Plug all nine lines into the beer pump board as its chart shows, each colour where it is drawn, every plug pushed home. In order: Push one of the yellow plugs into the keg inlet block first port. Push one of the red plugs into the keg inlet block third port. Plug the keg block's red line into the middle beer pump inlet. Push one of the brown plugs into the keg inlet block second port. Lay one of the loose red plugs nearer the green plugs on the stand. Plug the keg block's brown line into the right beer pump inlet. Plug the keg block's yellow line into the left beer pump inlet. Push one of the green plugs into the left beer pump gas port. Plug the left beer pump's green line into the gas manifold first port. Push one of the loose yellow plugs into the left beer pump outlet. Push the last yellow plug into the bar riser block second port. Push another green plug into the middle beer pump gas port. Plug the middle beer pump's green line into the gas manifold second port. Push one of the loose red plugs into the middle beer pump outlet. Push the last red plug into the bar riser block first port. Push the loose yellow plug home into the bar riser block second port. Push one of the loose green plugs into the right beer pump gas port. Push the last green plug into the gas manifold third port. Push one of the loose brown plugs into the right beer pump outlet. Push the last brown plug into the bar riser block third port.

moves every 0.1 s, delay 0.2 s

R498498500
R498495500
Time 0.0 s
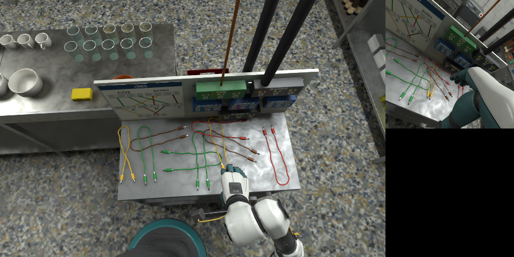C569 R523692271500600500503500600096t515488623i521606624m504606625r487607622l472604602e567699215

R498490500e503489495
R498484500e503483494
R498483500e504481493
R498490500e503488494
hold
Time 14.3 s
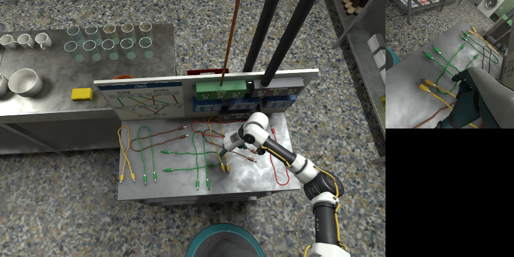C569 R543763321516598494404515476072t515488623i515606624m506543574r490540566l479539560e610710272

R495504492499498498500t500506502i500494502
R492512485498497497500t500512502i500489502
R487528478497497497500t500511501i500488501
R485540474496498498500t500510499i500489497
R485545473491500499500t500508495i500490491
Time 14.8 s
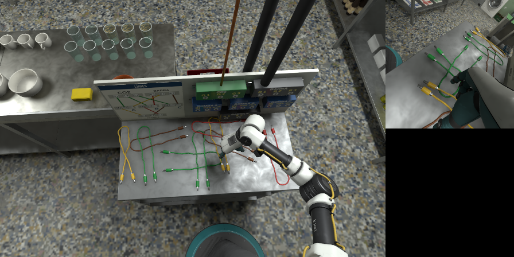C569 R540768317519598493405517473055t515498625i515594626m506543574r490540566l479539560e605716270

R488538478486502500500t500510489i501488483
R497514496481506502500t501511484i501490486
R506492513478509504500t501510487i501490492
R511486522481509506500t501512492i501490498
R511496518486507506500t500510497i500494499
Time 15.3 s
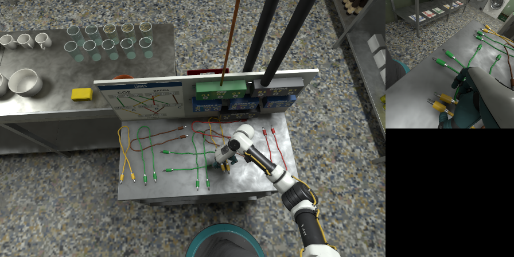C569 R537780311517593467403509475029t517515609i516575608m506543574r490540566l479539560e593724268

R508509509492504504500t500504499i500495500
R504516501496502502500
R502514497t500499500
Rt500502500i500499500
Rt500503500
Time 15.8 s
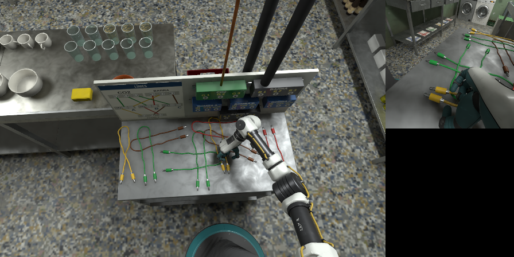C569 R540784315508588453402499482018t517523606i517567608m506543574r490540566l479539560e584720273

R500498498t500501500
Rt501502499i501496498m500500499r500500499l500500499
R501500494500499500500i500498499m500501500
R503502488t501505499i501495498m500500498r500500498l500500498
R504504482501498500500t500501501i500502501m500500501r499500500l500500501
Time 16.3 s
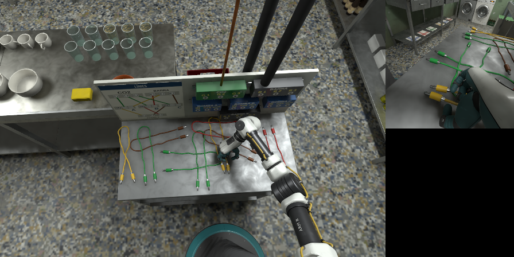C569 R540784315509588453402500481013t517526606i518565607m506544574r491540566l479539559e584721272

R505505480501498499500l500500501
R504508483501498500500r500500501
R503511491
R501512497
R501508499
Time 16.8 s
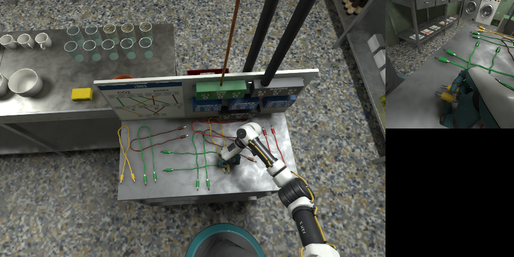C569 R542789308510589455402500478012t517528607i518567608m506544574r490540566l479539560e591724268

R503506499500500499500
R504508499i499501502
R506509499i498502502
R509511500
R513511500i498502503
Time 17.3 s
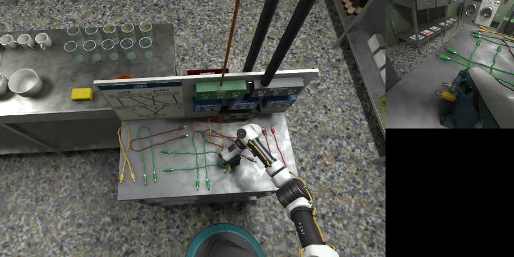C569 R543790308508589455402498478012t517528607i519565606m506544574r490540566l479539560e589724269

R516511501i498500503
R514511501i498498502
R507510499i497498502
R498505496i499499501
Ri499500500
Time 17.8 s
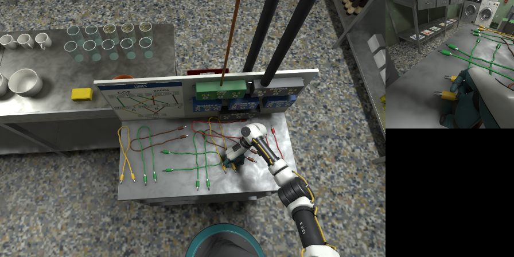C569 R548792309508588454402498478012t518527606i517566608m506543574r490540566l479539560e590723269

hold
Rt499500500i499502500
Rl500499500
Ri499502500
hold
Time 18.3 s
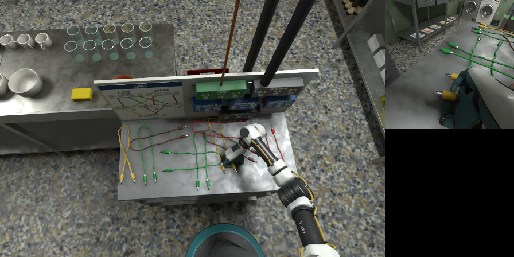C569 R548792309510589455402500479012t518527606i517566608m506543573r490540566l479539559e591723269

Rm500500502
hold
Rl501501500
Rm500501502
Rt499500500
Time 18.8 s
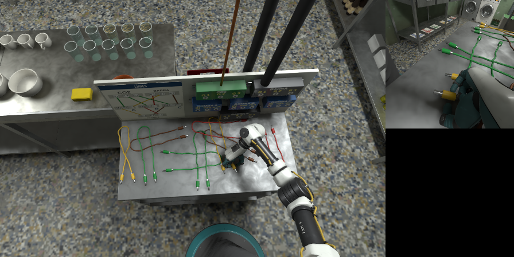C569 R548792309510589455402500479013t517527606i517567608m506543574r490540566l479539559e591723269

hold
Rl500500501
hold
Ri499500500
hold
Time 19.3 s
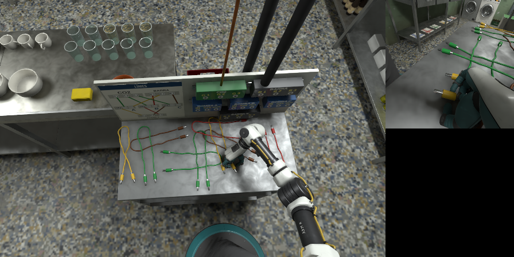C569 R547792309510589455402500479013t517527606i517567608m506544574r490540566l479539560e590723269

Rl499500501
Ri499499500m499500502
R500501498499499500500
R499502498499495500500
R498503497499490499500l500501500
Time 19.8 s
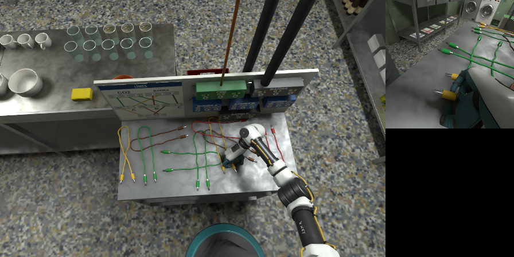C569 R547792309510589455402500478013t517527606i517567608m506544574r490540566l478539560e590723269

R497504497499487499500m500500502
R496505496499486499500t499504500i500495500m500500501
R497505495499490499500
Rt499504501i500496501m500500501l501499499
Ri500497501
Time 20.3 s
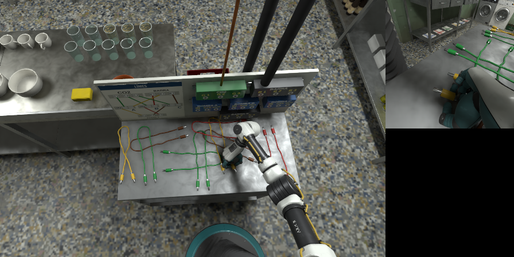C569 R546793310518588457408500462008t519530605i518563606m506543574r490540566l478540560e578721272

Rt499502501i500501501
Rt499503500
Rt499503500
Rt498503501
Rt499503499i500497500m500501500
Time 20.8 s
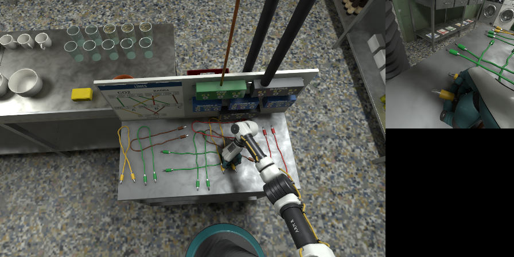C569 R547793310519588457408500461004t519533605i518562606m506543574r490540566l479539559e577721272

Rt500512495i502489496m501501498r500501498l500501498
Rt501519489i503482490m501500497r500500497l500500497
Rt501521488i503481489m500500497r500500497
Ri503482490m500500497r500500497l501500498
Rm500500497r500500497l501501498
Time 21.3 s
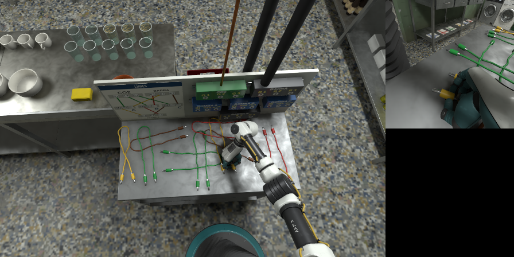C569 R547793309519588457408500461001t519535604i520560605m507544571r490540563l479539557e577721272

Rm500500497r500500497l501501498
Rm500500497r500500497l500500498
R500503497
Rm500500497r499501497l500500498
hold
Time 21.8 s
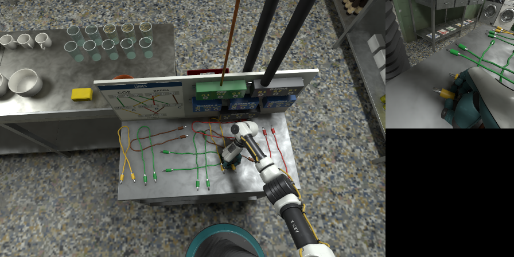C569 R547793309519588457408500461001t519536604i519560605m506544566r491540559l479540554e577721272

hold
Rm500501499r500501499l500501499
R501496500501501499500
R502483504502502498500
R504470506504503495500t502520488i504481490r500502499l500501499
R505464503506504491500t501517490i503484491m500501499
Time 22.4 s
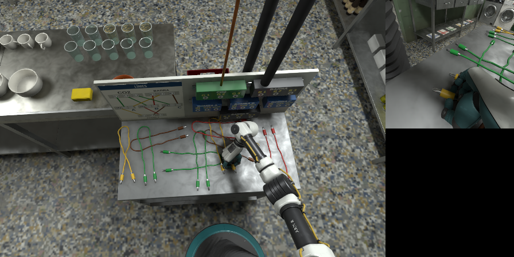C569 R547793309519588457408501461001t519536605i518560606m506545563r490542556l478541551e580722271

R506465497508505488500t501513493i502487493l500501499
R504467492511505487500t502515492i503485492
R501469489514505486500t503517490i504483490
R499469487517505485500t502519488i504481488
R497465489522506485500t502520487
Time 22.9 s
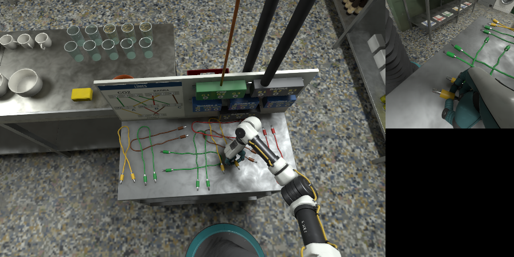C569 R550776310533589470408525470002t518536605i518560607m506546562r490543556l478542550e599721269

R495459493528507487500
R493454502531507490500
R493450509533507493500
R493445517534508495500
R494440520534509498500
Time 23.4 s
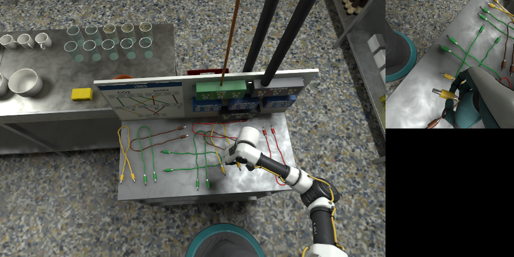C569 R548759310548587502413549495002t518536605i519560607m506546562r490543556l478542550e610716268

R495435522533510501500
R497432521532512503500
R499428519532514505500
R500425516531515508500t504520488i504480487
R501423512530515511500
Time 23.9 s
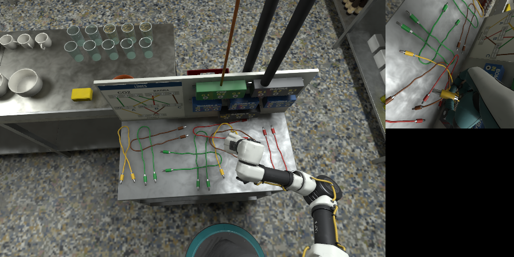C569 R547729321552576539416539536001t517537605i519560607m506546562r490543556l478542550e607715270

R502422509528515514500
R502423505526515517500
R502424502524514521500
R501426500522512524500
R501428499520510526500
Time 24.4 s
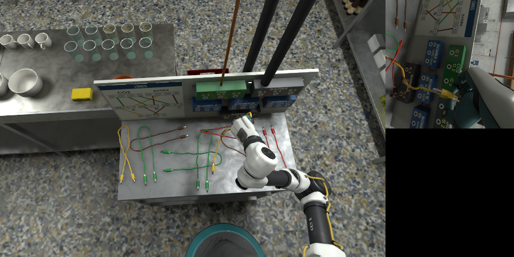C569 R548692327548566558425495566001t518536605i518560607m506546562r490543556l478542550e597714275

R500437498516508525500
R499447498512506523500
R497457499509504520500
R498461499507503519500
R499464498506502519500
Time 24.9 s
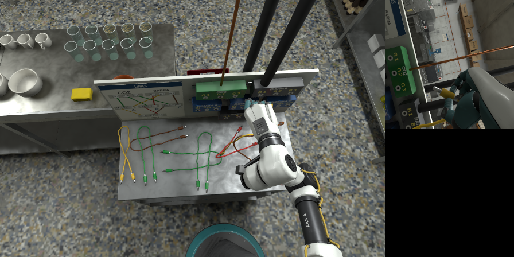C569 R548662328530565570448450569001t519536605i518560607m506546562r490543556l478542550e587707281

R500462498506502521500
R501461499505502524500
R501459499504503527500
R502457500504503530500
R502457500503503533500
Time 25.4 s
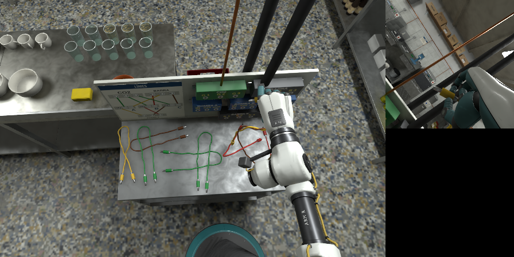C569 R548645329509566575472429565001t520536605i518560607m506546562r490543556l478542550e583700285

R504460500502502534500
R504463500501502535500t501519489
R504466500500502535500
R502470499500502535500
R500473499500501534500
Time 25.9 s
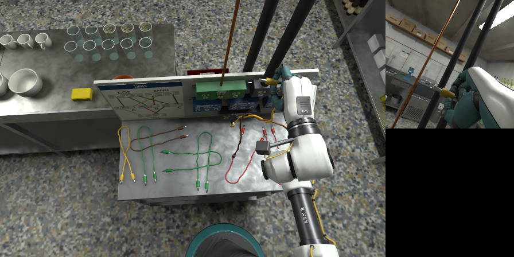C569 R549626330476559577518425563001t520536605i518560607m506546562r490543556l478542550e575691289

R500474498499501535500
R500475498499500535500
R499477497499500535500
R498478497499500535500
R497479496498500534500
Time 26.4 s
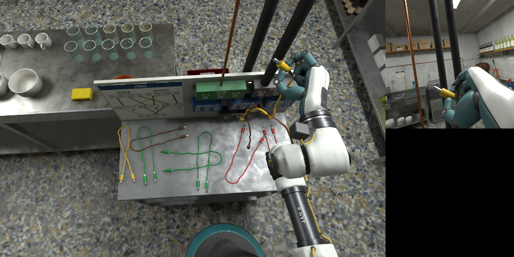C569 R549613330447537576557449564002t520536605i518560607m506546562r490543556l478542550e568686289

R497480496498500534500
R497482495498500532500
R497485495499500529500
R498487495499500525500t500515492i503483489
R499492496499500515500t500511495i503487492m500500499r499501499
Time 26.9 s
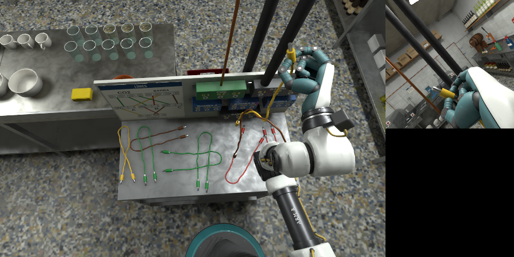C569 R548604329435506575575490566002t520536605i518560607m506546562r490543556l478542550e556683288

Rt500508497i502489494
R500497497500500501500t501511495i500487492
Rt502514493i500485490m500500501
Rt503517491i502484489r500499500
Rt503519489i503482488
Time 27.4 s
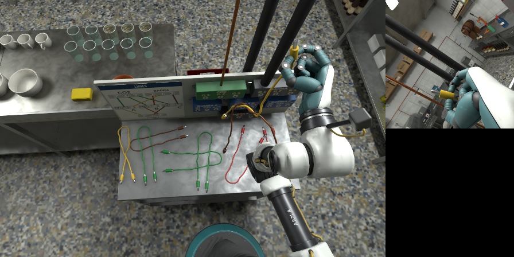C569 R547601328434495575575504566002t518535606i520560607m506546561r489544555l478542550e553682287

Rt503521487i504481487
R499497497t503521488
hold
hold
hold
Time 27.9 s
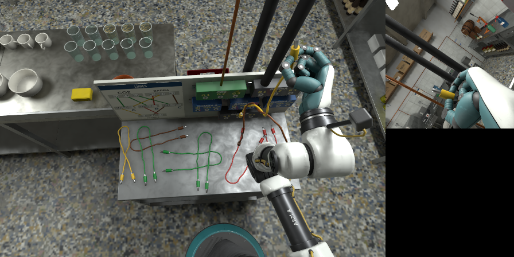C569 R547601328434494575575504566002t518536605i519560606m506546562r490543555l478542550e552681287

R500498497
hold
hold
hold
hold
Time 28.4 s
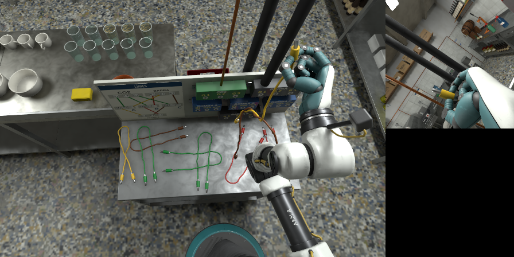C569 R547601328434495575575504566002t518536605i519560606m506546562r490543555l478542550e553681287

hold
hold
hold
hold
hold
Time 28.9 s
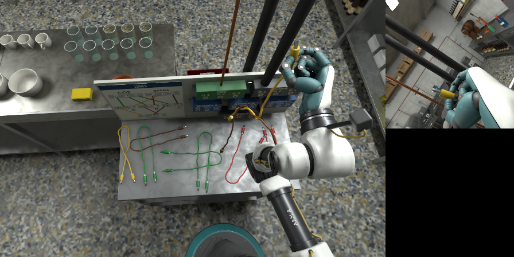C569 R547601328434495575575504566002t518536605i519560606m506546562r490543555l478542550e553681287

hold
hold
hold
hold
hold
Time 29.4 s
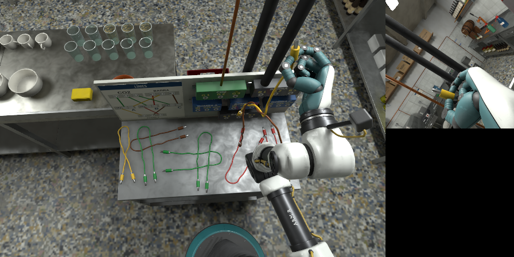C569 R547601328434495575575504566002t518536605i519560606m506546562r490543555l478542550e553681287

hold
hold
hold
hold
hold
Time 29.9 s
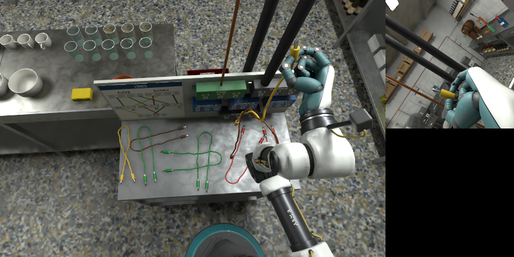C569 R547601328434495575575504566002t518536605i519560606m506546562r490543555l478542550e553681287

hold
hold
hold
hold
hold
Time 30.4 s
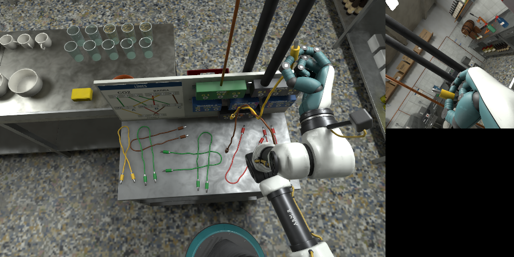C569 R547601328434495575575504566002t518536605i519560606m506546562r490543555l478542550e553681287

hold
hold
Rt504521487i503481488l500500501
hold
hold
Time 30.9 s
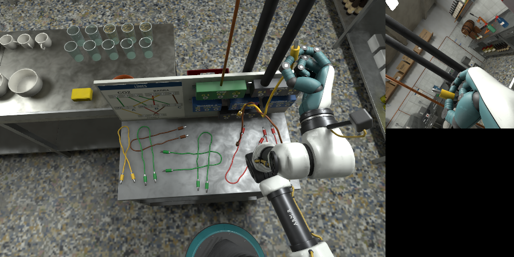C569 R547601328434495575575504566002t518536605i519560606m506546562r490543555l478542550e553681287

hold
hold
hold
hold
hold
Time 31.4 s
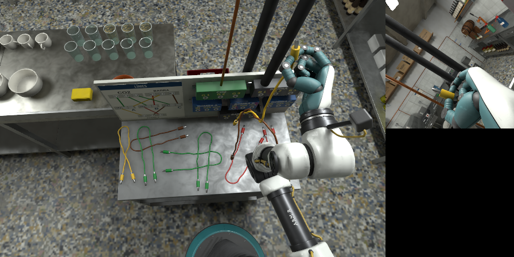C569 R547601328434495575575504566002t519536605i519560606m506546562r490543555l477542551e553681287

hold
hold
hold
hold
hold
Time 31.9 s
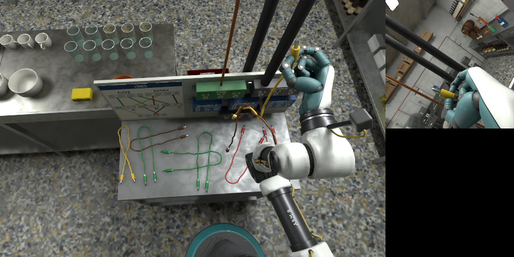C569 R547601328434495575575504566002t519536605i519560606m506546562r490543555l477542551e553681287

hold
hold
hold
hold
hold
